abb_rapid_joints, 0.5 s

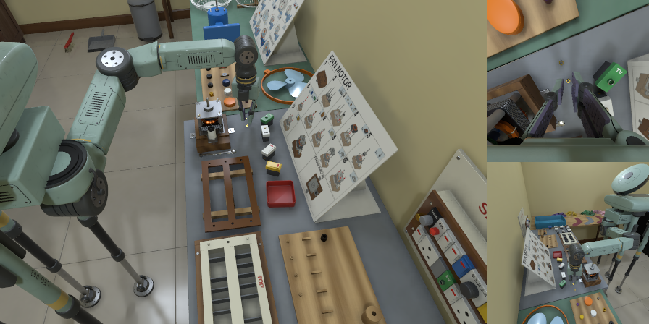R joints -81 106 94 83 73 89 -70, 672 366 43, -1 0 -100, 94 -35 -1, 14. Torso joints 553. Base. Camera 571 -477 770, 6 66 -75, 99 -14 -4
MoveAbsJ [-81.3,106.0,93.7,82.8,73.5,88.9,-70.4], vmax, fine, tool0;
g_MoveTo 14.2;
Set_torso [553.3];
Set_base [0.0,0.0,0.0];

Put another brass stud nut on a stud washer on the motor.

MoveAbsJ [-81.5,105.4,94.3,83.5,74.2,87.8,-71.2], vmax, fine, tool0;
